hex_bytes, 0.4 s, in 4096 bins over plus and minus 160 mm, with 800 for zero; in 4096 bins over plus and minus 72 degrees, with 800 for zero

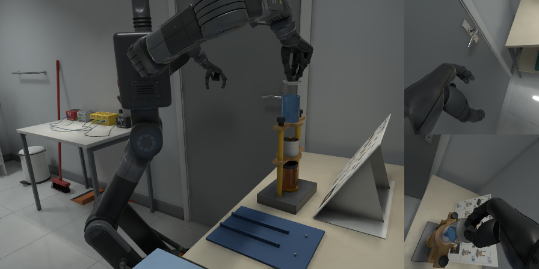R 284 75 922, -1 100 0, 81 1 59, 6, tips 15 35 124, 23 54 125, 6 58 126, -11 43 56, -22 41 51. L 64 159 1541, 0 100 0, -97 0 -24, 70, tips 15 -4 124, 24 -89 126, 6 -90 126, -10 -40 66, -22 -39 59. Base. Camera 503, -1 27 96, 100 5 0

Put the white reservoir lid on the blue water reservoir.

80E80788F7FC8077FEFFF8008008008008008008008008008008008008008008008098037FC80080080043F800800800800800800800800800800800800800800800800800800
